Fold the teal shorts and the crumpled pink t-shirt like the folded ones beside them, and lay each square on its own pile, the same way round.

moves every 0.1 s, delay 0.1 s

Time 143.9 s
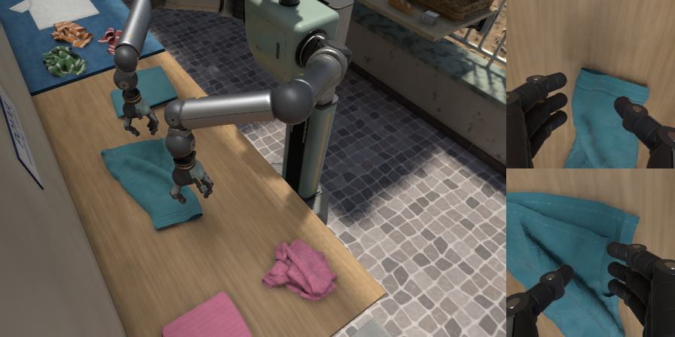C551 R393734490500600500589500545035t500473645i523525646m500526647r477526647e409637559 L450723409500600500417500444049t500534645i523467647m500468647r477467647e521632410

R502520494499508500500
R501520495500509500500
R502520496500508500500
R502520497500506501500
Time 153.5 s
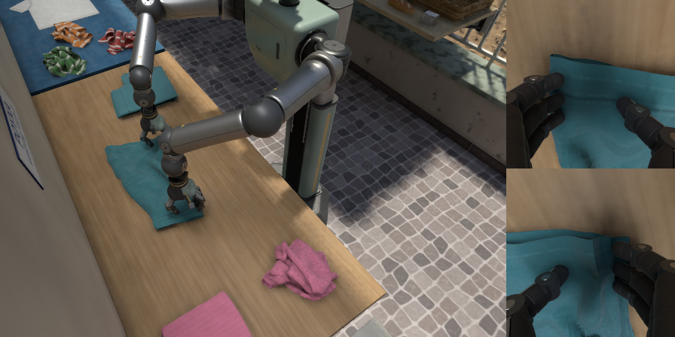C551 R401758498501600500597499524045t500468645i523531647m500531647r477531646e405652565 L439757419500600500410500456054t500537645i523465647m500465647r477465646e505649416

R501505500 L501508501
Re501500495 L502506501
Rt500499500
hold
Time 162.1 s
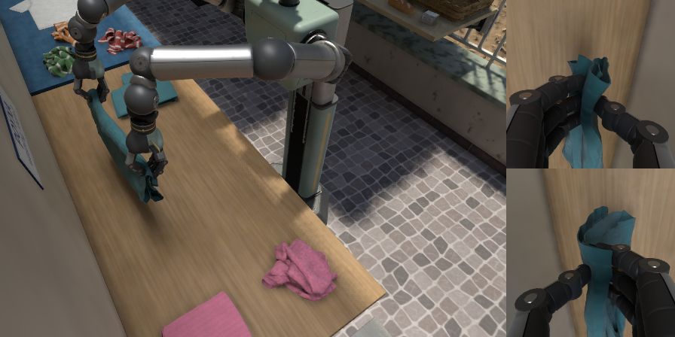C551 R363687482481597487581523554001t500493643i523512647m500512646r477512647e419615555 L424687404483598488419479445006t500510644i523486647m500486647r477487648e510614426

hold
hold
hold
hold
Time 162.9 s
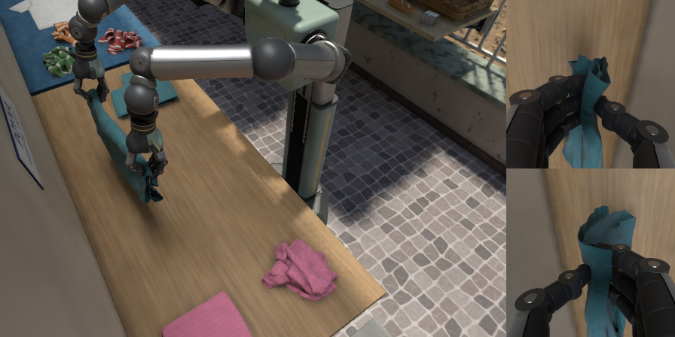C551 R363687482480597486580524554001t500493643i523512647m500512646r477512647e418615556 L424687404483598488419479445006t500510644i523486647m500486647r477487648e510614426

R502504502 L502504501
R503509502 L503508502
R503512502 L504511502
R503512503 L504512502
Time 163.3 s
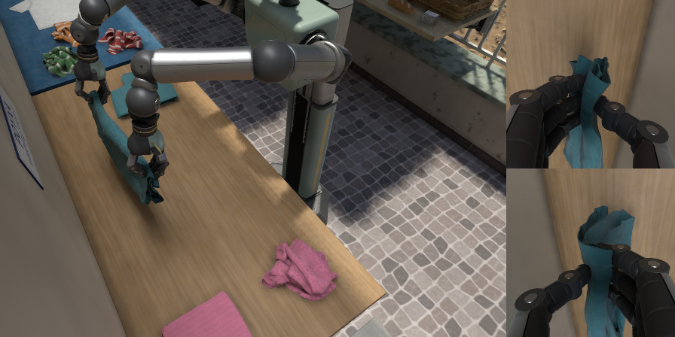C551 R364691482480597486580524554001t500493643i523512647m500512646r477512647e417616557 L424691405483598488419479445006t500510644i523486647m500486647r477487648e510615424

R504513504 L505513503
R505515504 L506514503
R505515504 L507515504
R505516504 L507516504
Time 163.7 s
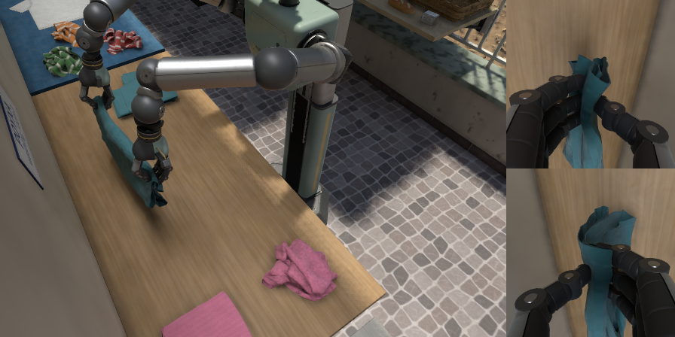C551 R365697483480597486580524554001t500493643i523512647m500512646r477512647e416618559 L425696406483598488419479445006t500510644i523486647m500486647r477487648e511617422

R506517504 L507516504
R507517505 L508517505
R507518505 L509518506
R508519506 L509518506
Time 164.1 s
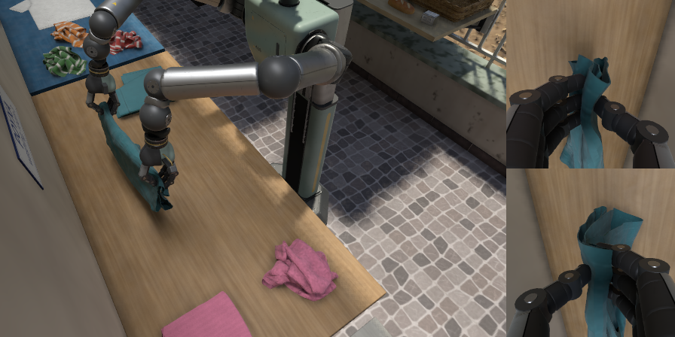C551 R367704485480597486580524554001t500493643i523512647m500512646r477512647e413621562 L428704407483598488419479445006t500510644i523486647m500486647r477487648e513621419

R509519507501500500500 L510519506
R511519507501500499500 L512520507e504508494
R513521508e496508503 L513521508e505508494
R514521510500500499500e496507505 L514521509e505509493
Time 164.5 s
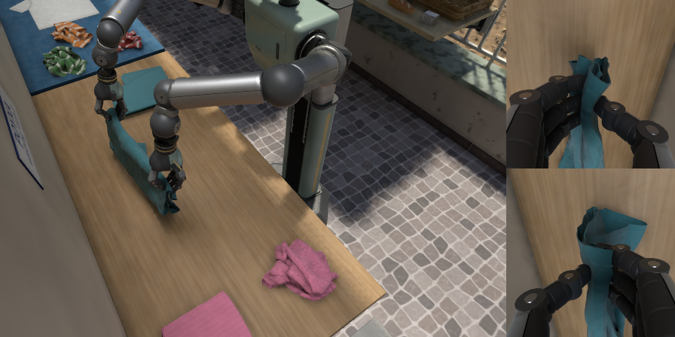C551 R371713487481597487581523555001t500493643i523512647m500512646r477512647e411625564 L432713410483598488419479445006t500510644i523486647m500486647r477487648e516624416

R515520511 L515520510
R515519511500500499500 L516520510
R516518511501500499500 L516519510
R517517511 L517517511
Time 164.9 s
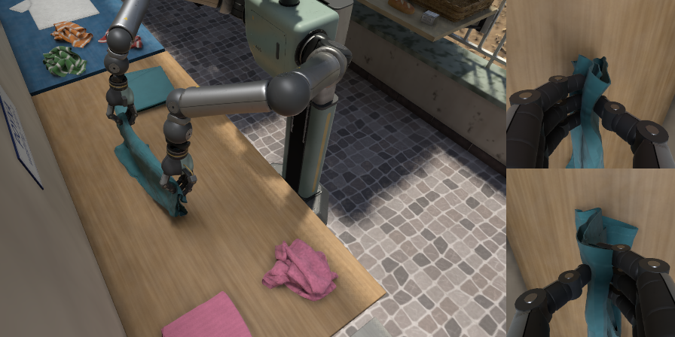C551 R377724492482598488581522555001t500493643i523512647m500512646r477512647e409629569 L439724415483598488419479445006t500510644i523486647m500486647r477487648e520629412

R518515512501500499500 L519515511
R519513513 L519513512501500500500
R520511514500500499500 L520511513501500499500
R522511514500500499500 L522511515
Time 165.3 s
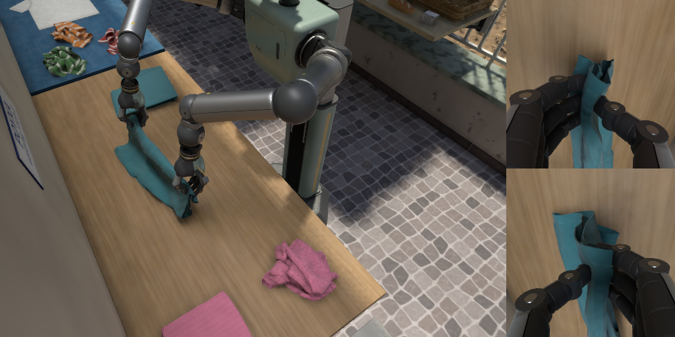C551 R384730496483598489581520555001t500493643i523512647m500512646r477512647e408631573 L445729419483598489419480445006t500510644i523486647m500486647r477487648e523631409

R522510515501500499500 L523510515501500499500
R522509515501500499500 L523509515e507502497
R522508515 L523508514501500499500
R522509515501500499500e499502506 L522508514
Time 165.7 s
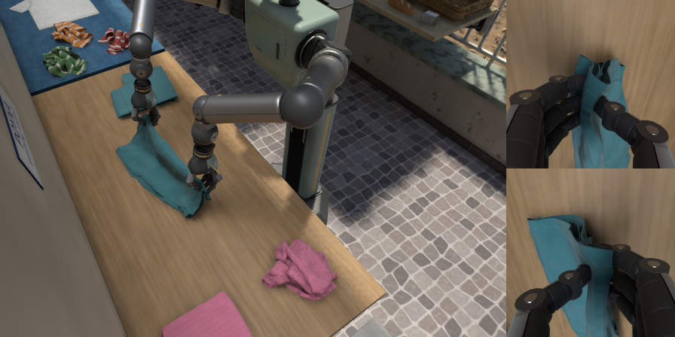C551 R394735503484598489581519555001t500493643i523512647m500512646r477512647e406633579 L456735426485598490419482445006t500510644i523486647m500486647r477487648e528633407

R522509515501500498500e499503504 L522509514501500498500
R520509513501500497500e499504504 L521510514501500498500
R521510514502500497500 L521510514502500497500
R521509514503500497500 L521509514502500497500
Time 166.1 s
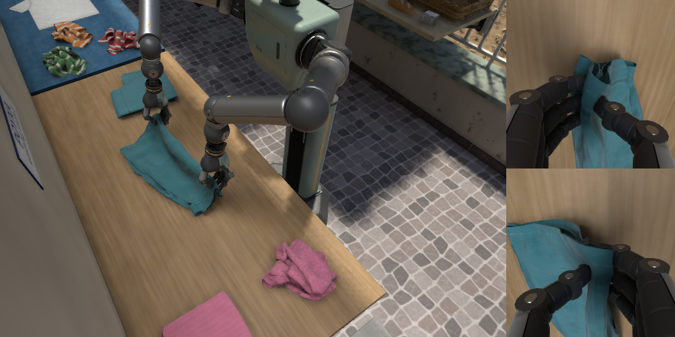C551 R402739509487599491582516555001t500493643i523512647m500512646r477512647e406634581 L464739432487599491418484445006t500510644i523486647m500486647r477487648e530634406

R520509514502500497500 L521509513502500497500
R518509513502500497500 L519509512502500497500
R515510511502500497500 L516510510502500496500
R512511508502500497500 L512510508502500497500
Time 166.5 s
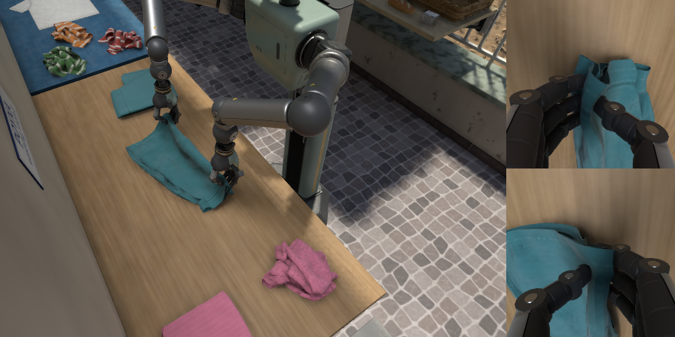C551 R410743514491599494582510556001t500493643i523512647m500512646r477512647e406636583 L472743437492599494418490444006t500510644i523486647m500486647r477487648e531637405

R509512506502500497500 L509511506502500497500
R507512505502500497500 L507513505502500497500
R505512503501500498500 L505513504502500498500
R505514503501500498500 L505514503502500498500
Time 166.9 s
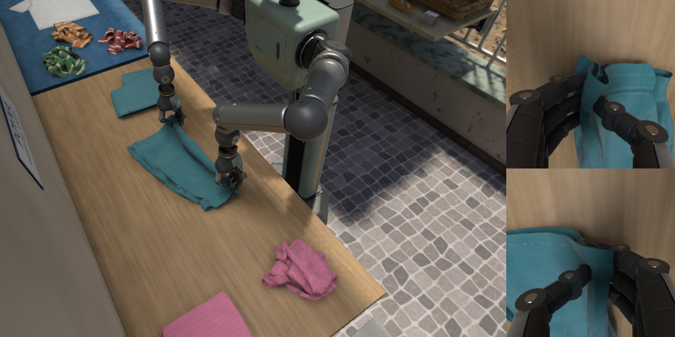C551 R414749517496600497583505556001t500493642i523512647m500512646r477512647e405639582 L475749439496600497417495444006t500510644i523486647m500486647r477487648e530640404

R504514503502500498500 L504513502501500498500e495506500
R503513502501500498500 L503513502501500498500e492505502
R502513502501500498500 L502513501
R501511502 L502511501501500499500
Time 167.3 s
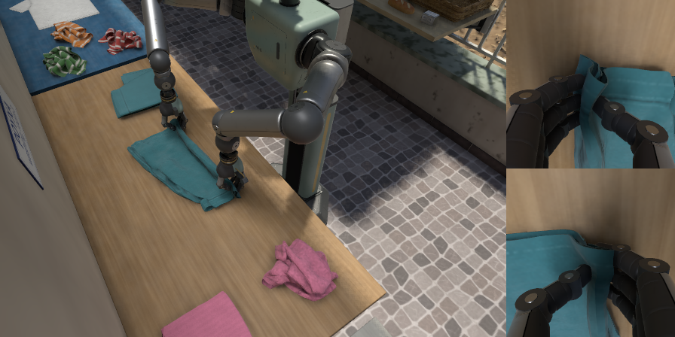C551 R415756517499600499583501556001t500494642i523512647m500512646r477512647e404644580 L477756440499600499417499444006t500510644i523486647m500486647r477487648e527644405

R501506501 L502506501
R501501500500500500500
hold
hold
R501502501t500491503i500500499m500499500r500500499 L501502500t500506501i500501499m500502499r500500499
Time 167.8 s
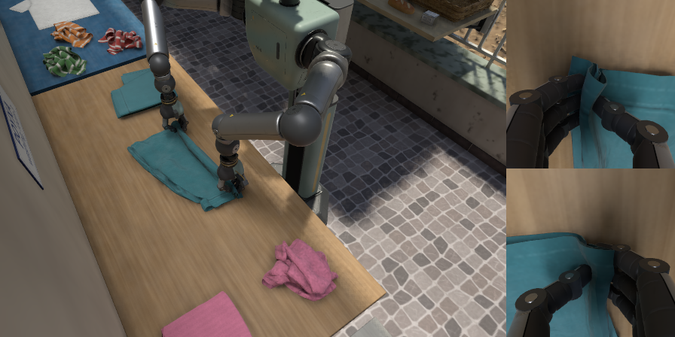C551 R415758517500600500583500556001t500494642i523512647m500513646r477512647e404645579 L477758440500600500417500444006t500510644i523486647m500486647r477487648e527645405

R502504502t500486503i500504499m500504500r500504499e500500497 L502503501t500510502i500497499m500498499r500496499
R502503502t500480503i500507500m500508500r500509499 L503502502t500515502i500493499m500494499r500492499
R503500501t500479501i500510500m500512499r500513499 L503501502t500518501i500489499m500490499r500487499
R503500502t500477500i500512500m500511500r500512500 L503501502t500521500i500489500m500488500r500484499
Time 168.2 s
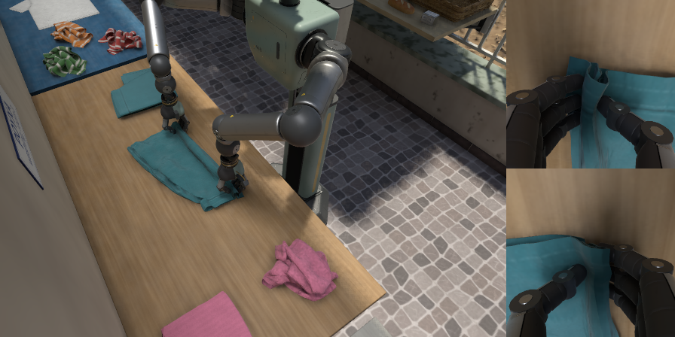C551 R416759518500600500583500556013t500485644i523515646m500516647r477516646e404645579 L477758441500600500417500444015t500517645i523483647m500483647r477484647e527646405

R502500502t500476499i500512500m500511500r500511500 Lt500523498i500489500m500488500r500481498
R502500501t500477498i500512500m500511501r500510501 L503501502t500523497i500489500m500489500r500480498
R503500501t500481498i500509500 Lt500522497i500489500m500489500r500480498
R504500502m500505500r500505500 L503500502t500517498i500490500m500491500r500485499
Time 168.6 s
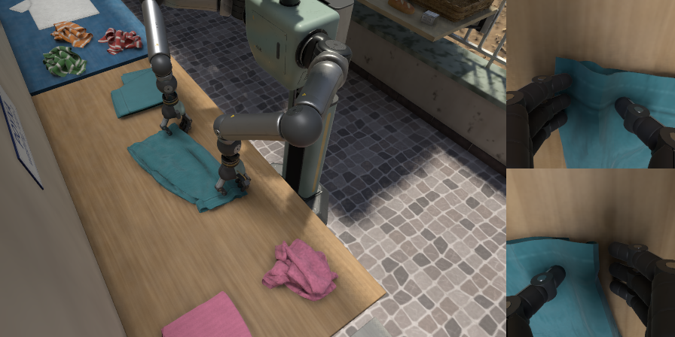C551 R417759519500600500583501556050t500461644i523528647m500529647r477529646e404645579 L478758441500600500417500444050t500538644i523471646m500470646r477465645e527646404

R504499503t500494500 L504500502t500511499i500491500m500493500r500492500
R504499503t500500501r500501500 L504500503t500498502i500501500m500501500r500503502
R503499502t500504501 L504500503t500484502i500508500m500506500r500511503
R503499502t500507501 L504500502t500471499i500515498m500513498r500517501
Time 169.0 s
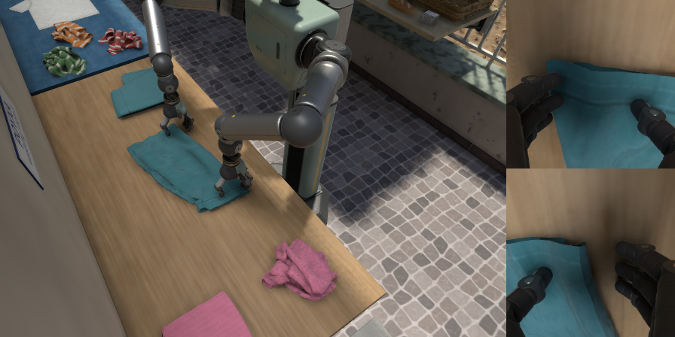C551 R418759519500600500583500556065t500451643i523534647m500534647r477534647e404646580 L479759442500600500417500444066t500550643i523464646m500466646r477454645e528646404

R504499502t500509501 L504500502t500463493i500518497m500516497r500521499
R504500503t500510501 L504500502t500472494i500515497m500514498
R504500503t500509501 L504500503t500485497i500510499m500510499r500512499
R505500503t500508501 L503499503t500498502i500506501m500506501
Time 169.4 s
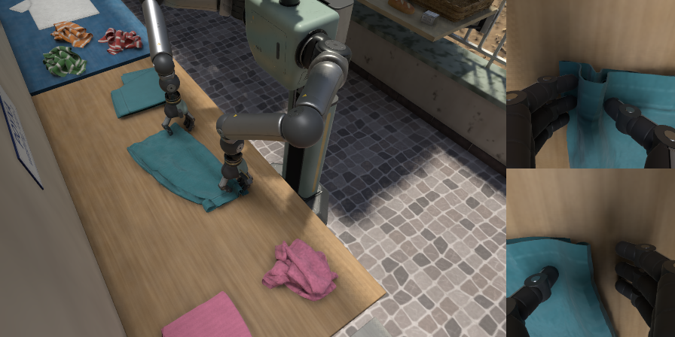C551 R419759520500600500583501556058t500458644i523534647m500534647r477534647e404646580 L480759442500600500417500444021t500519640i523481644m500480644r477473645e528646404

R505499503t500508500 L503499503t500503503e503506498
L504499503t500504503i500502501m500502501r500501501e502509499
Rt500506500 L504500502t500504502m500501501e503508498
Rt500504500 L504500502t500503502i500501501
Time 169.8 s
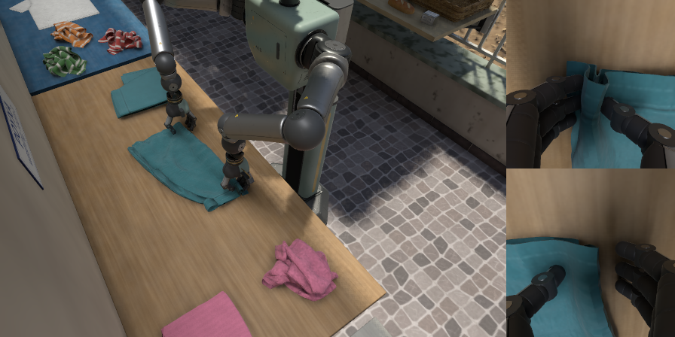C551 R420759521500600499583501556051t500465645i523534647m500534647r477534647e404646581 L482759444500600500417500444016t500519642i523486645m500485645r477478645e529648403

L504499503t500503501r500500501
R501495501t500501500 L503494502t500502501i500500501
R501488502 L502488501
R501482502t500499500 L502483500t500501500
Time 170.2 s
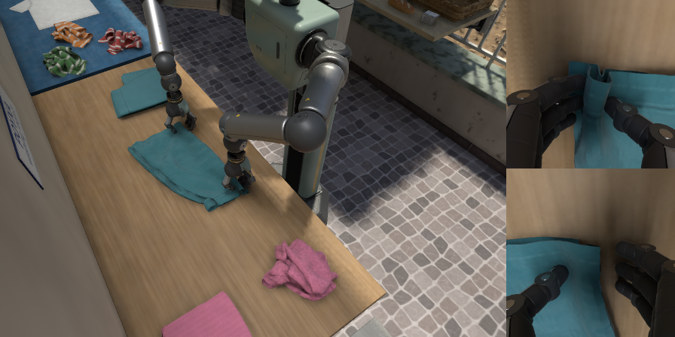C551 R420758521500600500583500556049t500467645i523534647m500534647r477534647e404645581 L483758444500600500417500444019t500523644i523486646m500486646r477478646e531649403

R501479501t500497500 L502480499t500501500
R500477501 L503477499m500500501
R498475501 L504475498
R495474501 L505474495t500502501i500490500m500491501r500498500
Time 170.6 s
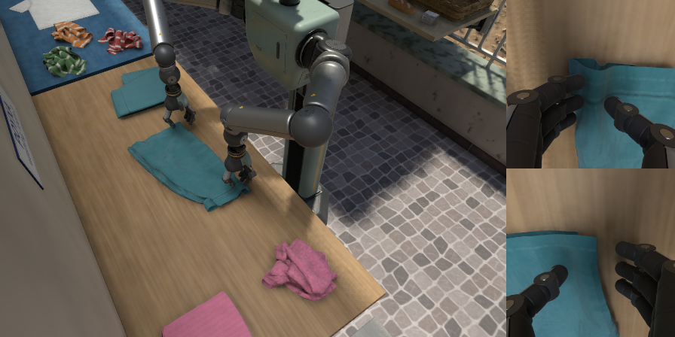C551 R420750522500600500583500556050t500466645i523534647m500534647r477534647e405640584 L483749444500600500417500444020t500524644i523486646m500485646r477478646e534644403

R493474501 L505474494t500505501i500487500m500487500r500495500e512480501
R491475501e504484505 L507475493t500509501i500485500m500485500r500491500e513480502
R489476501 L507476492t500511500i500486500m500486500r500489500e516484500
R488478500 L508478491t500512500i500487500m500487500r500488500e516489500
